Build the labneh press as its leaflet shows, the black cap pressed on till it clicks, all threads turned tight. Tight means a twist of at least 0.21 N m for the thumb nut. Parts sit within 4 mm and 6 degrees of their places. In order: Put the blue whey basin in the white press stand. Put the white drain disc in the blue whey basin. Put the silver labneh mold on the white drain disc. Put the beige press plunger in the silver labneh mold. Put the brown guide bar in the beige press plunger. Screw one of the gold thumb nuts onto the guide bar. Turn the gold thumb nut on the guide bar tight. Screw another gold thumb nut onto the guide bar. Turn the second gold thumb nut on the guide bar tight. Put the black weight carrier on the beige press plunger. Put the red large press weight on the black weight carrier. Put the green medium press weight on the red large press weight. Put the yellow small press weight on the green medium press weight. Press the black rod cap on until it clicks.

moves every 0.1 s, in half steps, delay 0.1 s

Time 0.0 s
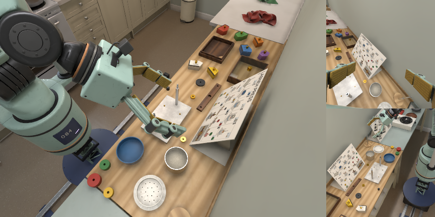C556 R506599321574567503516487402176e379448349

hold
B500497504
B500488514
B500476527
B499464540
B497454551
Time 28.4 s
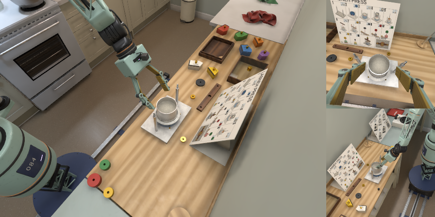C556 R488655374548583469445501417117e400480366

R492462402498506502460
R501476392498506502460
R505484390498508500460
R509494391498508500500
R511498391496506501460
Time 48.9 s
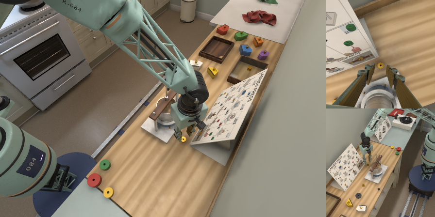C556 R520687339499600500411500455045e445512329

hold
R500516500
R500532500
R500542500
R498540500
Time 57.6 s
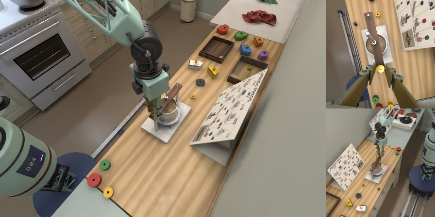C556 R486653351500600500560500420037e411479334

R500500500500432500500
R500498500500422500500
R500500500500422500500
R500500498500422500500
R500500500500422500500
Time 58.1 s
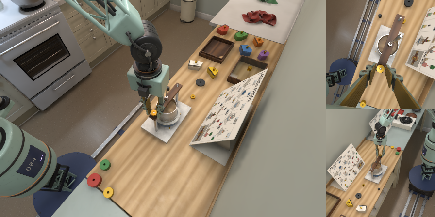C556 R486653351500600500598500479037e411479334

R500500500500422500500
R500500500500422500500
R500500500500422500500
R500500500500424500500
R500500500500424500500
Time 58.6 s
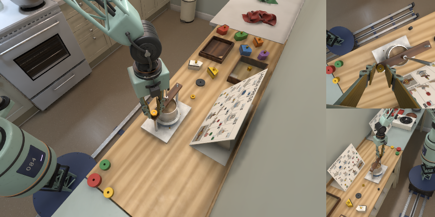C556 R486653351500600500586500552037e411479334

R500500500500422500500
R500500500500422500500
R500500500500424500500
R500500500500424500500
R500500500500422500500
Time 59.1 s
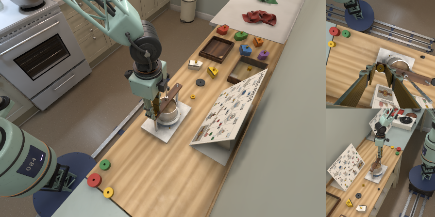C556 R486653351500600500527500596037e411479334

R500500500500422500500
R500500500500424500500
R500500500498424500500
R500500500498422500500
R500500500500422500500
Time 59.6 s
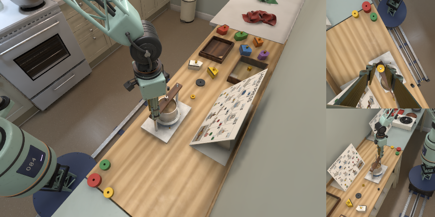C556 R486653352500600500453500588037e411479334

R500500498500422500500
R500500500500424500500
R500500502500424500500
R500500500500422500500
R500502500500422500500
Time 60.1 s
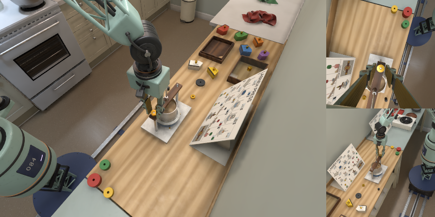C556 R486653351500600500405500532037e411479334

R500500500500422500500
R500500500500424500500
R500500500500424500500
R500500500500422500500
R500500500500422500500
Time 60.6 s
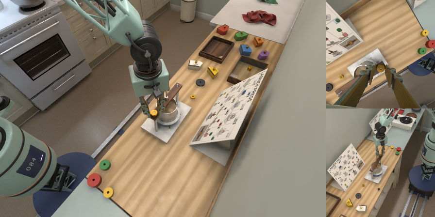C556 R486653352500600500409500459037e411479334

R500500500500422500500
R500500500500424500500
R500500500500424500500
R500500500500422500500
R500500500500424500500
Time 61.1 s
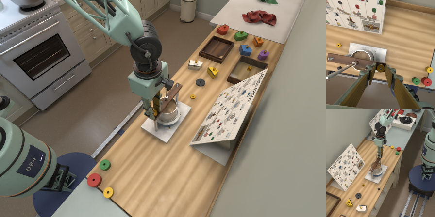C556 R486653352500600500462500408037e411479334

R500500500500450500500
R500500500500482500500
hold
R500500500500502500482
hold
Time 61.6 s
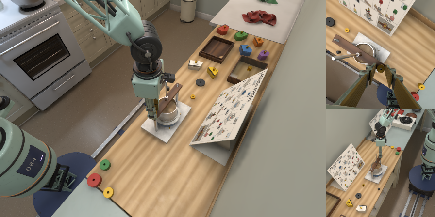C556 R486653352500600500484500401037e411479334

hold
hold
hold
hold
R500500500500532500490
R500500500500566500500
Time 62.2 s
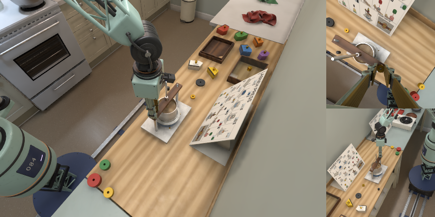C556 R486653351500600500474500404027e411479334

R500500500500578500500
R500500500500578500500
R500500500500578500500
R500500500500578500500
R500500500500576500500
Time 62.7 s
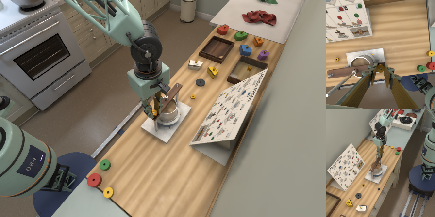C556 R486653351500600500414500448026e411479334

R500500500500576500500
R502500500500578500500
R502498500500578500500
R502498502500576500500
R502498502500576500500
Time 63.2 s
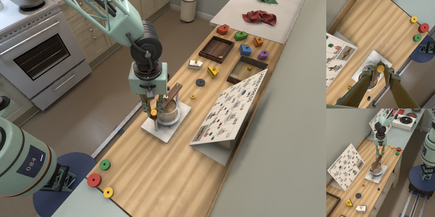C556 R486653351500600500402500520026e411479334

R502498500500578500500
R502498500500578500500
R502498500500578500500
R502498502500578500500
R502498500500578500500
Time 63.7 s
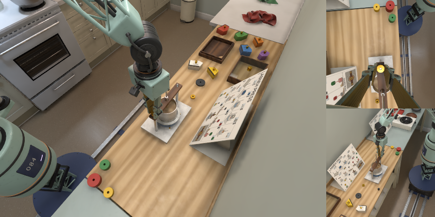C556 R486653351500600500443500582026e411479334

R502498500500576500500
R502498500500576500500
R502498500500578500500
R502498500500578500500
R502498500500578500500
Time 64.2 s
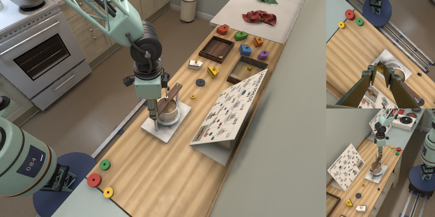C556 R486653351500600500514500599026e411479334

R502498500500578500500
R502498500500576500500
R502498500500576500500
R502498500500578500500
R502498500500578500500
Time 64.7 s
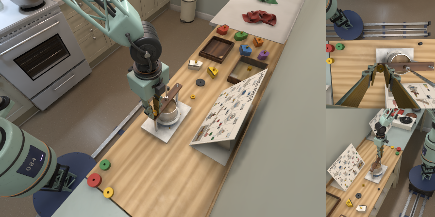C556 R486653351500600500578500562026e411479334

R502498500500576500500
R502498500500576500500
R502498500500578500500
R502498500500578500500
R502498500500578500500
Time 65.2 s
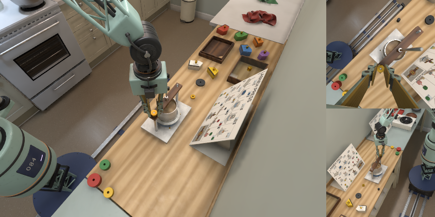C556 R486653352500600500600500492026e411479334

R502498500500578500500
R502498500500578500500
R502498500500576500500
R502498500500576500510
R502498500500556500500
